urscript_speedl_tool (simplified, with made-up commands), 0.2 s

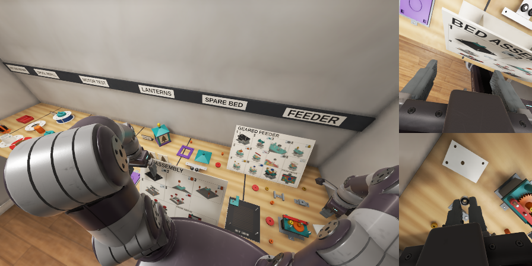R 574 679 192, 6 100 -7, -82 1 -58, 15. L -245 514 302, -1 100 1, 100 1 -9, 94. Base. Camera 1585, 0 69 73, 100 0 0

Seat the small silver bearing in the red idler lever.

right: speedl(in_tool([-0.066, 0.142, -0.096, -0.17, 0.02, 1.36]), a=5)
right: rq_move(255)
left: speedl(in_tool([0.000, 0.000, 0.000, 0.00, 0.00, 0.00]), a=5)
left: rq_move(0)
set_base([0.000, 0.000, 0.00])
